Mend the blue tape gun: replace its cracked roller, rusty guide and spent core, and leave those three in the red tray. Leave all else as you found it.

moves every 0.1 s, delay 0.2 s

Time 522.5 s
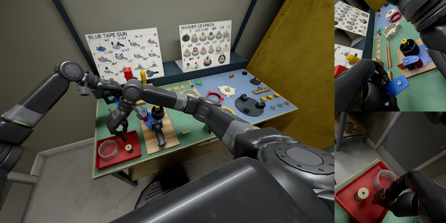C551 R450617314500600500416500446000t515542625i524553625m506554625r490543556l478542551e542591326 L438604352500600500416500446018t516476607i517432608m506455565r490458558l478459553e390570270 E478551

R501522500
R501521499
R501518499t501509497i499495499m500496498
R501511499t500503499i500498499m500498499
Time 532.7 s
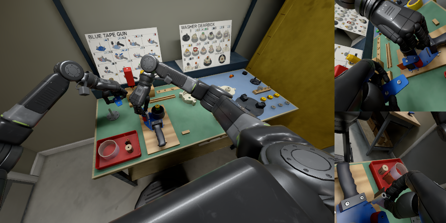C551 R472609339501600500444500417000t515542623i523554625m506554624r490543556l478541551e550581332 L438603352500600500416500446018t517476606i517432608m506455565r490458558l478459553e390570270 E478551

hold
hold
R501499499
R502499499
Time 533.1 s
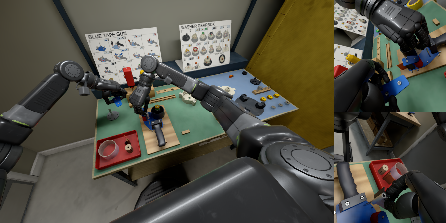C551 R472609339500600500444500417000t515542623i523554625m507554624r490543556l478541551e550581332 L438603352500600500416500446018t516477607i517432608m506455565r490458558l478459553e390570270 E478551

hold
hold
R500499499
hold
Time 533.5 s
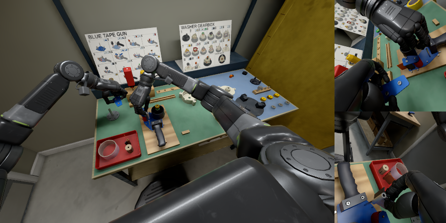C551 R473610339500600500444500417000t515542623i523554625m507554624r490543556l478541551e550581332 L438603352500600500416500446018t516477607i517432608m506455565r490458558l478459553e390570270 E478551

R500501499498500501500
R501504500496500501500
R501505500496500502500
R501505500497500501500
R501505499498500501500
R501505498498500500500
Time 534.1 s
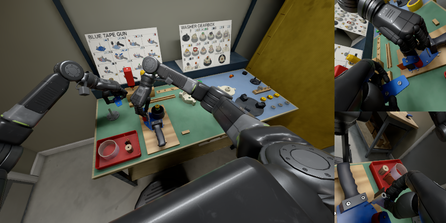C551 R473611339499600497444497417000t515542623i523554625m507554624r490543556l478541551e550582331 L438603352500600500416500446018t516477607i517432608m506455565r490458558l478459553e390570270 E478551

R501505499
R500505499
R500505499
R500504499
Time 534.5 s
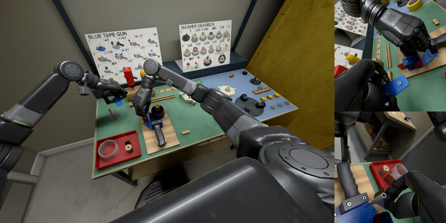C551 R473614339498600493444493417000t515542623i523554625m507554624r490543556l478541551e550584330 L438603352500600500416500446018t516477607i517432608m506455565r490458558l478459553e390570270 E478551

hold
hold
hold
R501506499
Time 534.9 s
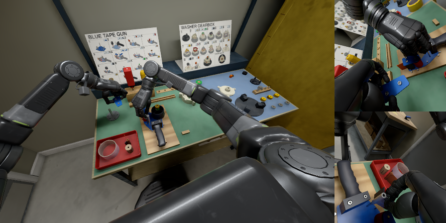C551 R473616339498600493444494417000t515542623i523554625m507554624r490543556l478541551e550584330 L438603352500600500416500446018t516477607i517432608m506455565r490458558l478459553e390570270 E478551

R501514499
R501519499
R500518499
R500517499
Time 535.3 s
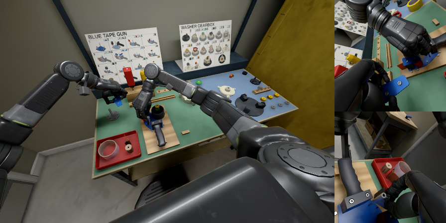C551 R473620339498600493444493417000t515542623i523554625m507554624r490543556l478541551e550586329 L438603352500600500416500446018t516477607i517432608m506455565r490458558l478459553e390570270 E478551

R501516499t500511496i499494498m499495498
R501510499t500504499i500498500m500498500
Rt500499500i500501500m500501500
Rt500499500i500502500
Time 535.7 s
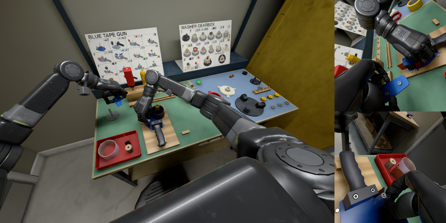C551 R473627339498600493444493417000t515542623i523554625m506554625r490543556l478541551e550589328 L438603352500600500416500446018t516477607i517432608m506455565r490458558l478459553e390570270 E478551

Rt500499499m500502499
Rt500498500i500503500m500503500
Rt500495500i500505500m500505500r500499501l500499501
Rt500494501r500499502l501498503
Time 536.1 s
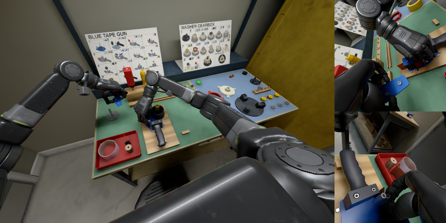C551 R473627339498600493444494417001t515540623i523556625m507556624r490543556l478541551e550589328 L438603352500600500416500446018t516477607i517432608m506455565r490458558l478459553e390570270 E478551

Rm500503500r500500505l500498505
Rt500497500i500502500r500499504
Rr500499506l500500502
Rl500501503
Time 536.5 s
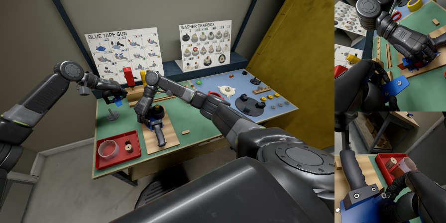C551 R473627339498600493444494417011t514534624i523560625m507560625r490542559l478539554e550589328 L438603352500600500416500446018t516477607i517432608m506455565r490458558l478459553e390570270 E478551

R500499499500500501500r500499505
Rr500500502l501500502
Rr500500502l501500501
Rl501500501 Lt500498498i500504498
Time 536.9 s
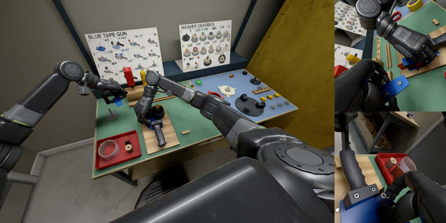C551 R473627339498600493444493417013t515533624i523561625m507561625r490540565l478540558e550589328 L438603352500600500416500446018t516477607i517432608m506455565r490458558l478459553e390570270 E478551

R499496499l500500501
R498493498l500499501
R498484498
R499476498e500488506 L502499499500499500500
